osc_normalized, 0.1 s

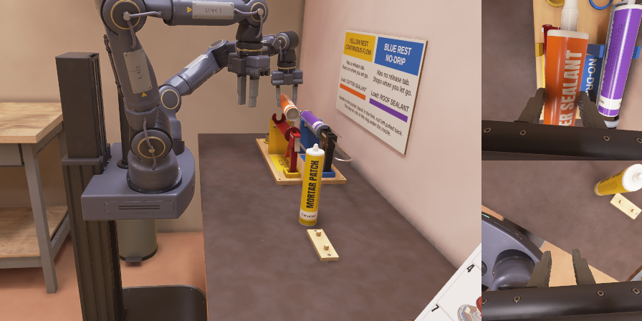R 318 -206 334, 0 0 -100, 60 -80 0, 30. L 522 198 240, 8 2 -100, 100 -5 8, 48. Base. Camera 182 -1223 559, 11 93 -36, 99 -11 4

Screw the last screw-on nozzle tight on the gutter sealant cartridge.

[0.000, 0.000, 0.000, 0.000, 0.000, 0.000, 0.46, -0.006, 0.014, -0.029, -0.021, 0.027, 0.027, 0.24, 0.000, 0.000, 0.000]
